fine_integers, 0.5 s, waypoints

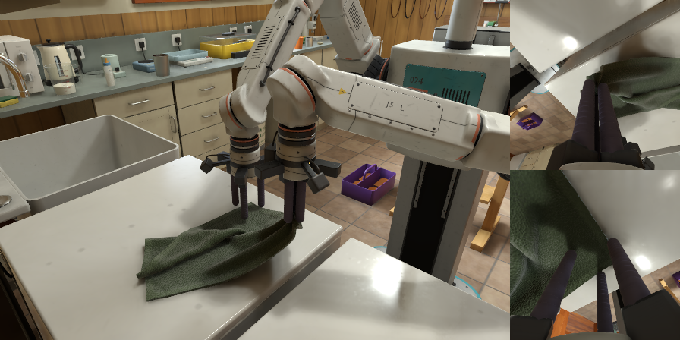R 614 -231 23, -1 0 -100, 11 -99 0, 57. L 660 -53 104, 0 0 -100, 97 -26 0, 9. Camera 1100 282 488, -63 -63 -46, -70 72 -2
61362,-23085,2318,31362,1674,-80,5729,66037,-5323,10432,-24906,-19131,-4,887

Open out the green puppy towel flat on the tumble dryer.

61483,-22943,1448,31340,1676,19,3441,65999,-5334,10467,-24905,-19127,-17,433
